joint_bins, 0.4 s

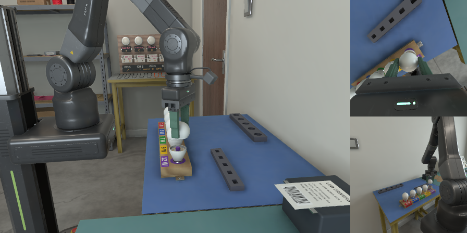R joints 29 34 102 0 43 3, 394 -257 917, 1 0 -100, -52 -85 0, 51. Torso joints 472. Base. Camera 316 -899 1148, 10 95 -29, 99 -11 -2

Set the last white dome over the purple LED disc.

129 132 134 128 119 127 116 128 128 128 128
